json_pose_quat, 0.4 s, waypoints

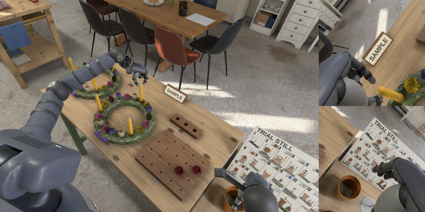R 470 -363 216, 0 0 -100, 100 0 0, 96, tips 15 -12 123, 21 106 124, 4 106 125, -13 107 122, -28 104 102. L 681 311 158, 0 0 -100, -92 40 0, 13, tips 15 -27 124, 15 -64 125, 7 -45 63, -10 -43 56, -22 -41 51. Base. Camera 104 -287 869, 53 42 -73, 65 -76 4
{"right": {"position": [0.470, -0.363, 0.216], "rotation": [0.000, -0.707, -0.707, 0.000], "gripper": 0.096, "thumb": [0.015, -0.012, 0.123], "index": [0.021, 0.106, 0.124], "middle": [0.004, 0.106, 0.125], "ring": [-0.013, 0.107, 0.122], "little": [-0.028, 0.104, 0.102]}, "left": {"position": [0.681, 0.311, 0.158], "rotation": [0.001, 0.548, -0.837, 0.000], "gripper": 0.013, "thumb": [0.015, -0.027, 0.124], "index": [0.015, -0.064, 0.125], "middle": [0.007, -0.045, 0.063], "ring": [-0.010, -0.043, 0.056], "little": [-0.022, -0.041, 0.051]}, "base": [0.000, 0.000, 0.000]}

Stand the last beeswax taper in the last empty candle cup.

{"right": {"position": [0.469, -0.364, 0.216]}, "left": {"position": [0.625, 0.303, 0.218], "rotation": [0.001, 0.548, -0.837, -0.001], "gripper": 0.019, "thumb": [0.015, -0.023, 0.124], "index": [0.015, -0.070, 0.125], "middle": [0.006, -0.044, 0.071], "ring": [-0.010, -0.041, 0.063], "little": [-0.022, -0.040, 0.056]}}
